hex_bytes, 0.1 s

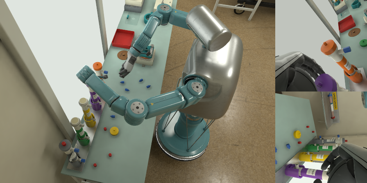R -73 996 793, -61 79 9, -16 -1 -99, 14, tips 18 27 107, 17 67 107, 6 44 74. L -232 971 705, 0 100 0, 35 0 -94, 45, tips 16 -16 124, 22 -76 125, 4 -77 125. Base. Camera 1254, 2 83 55, 100 -3 0

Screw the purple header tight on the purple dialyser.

800800800800800800DB38008008008008008008008008008008008008008008008398018198018027EA8017FF7F1801800800800
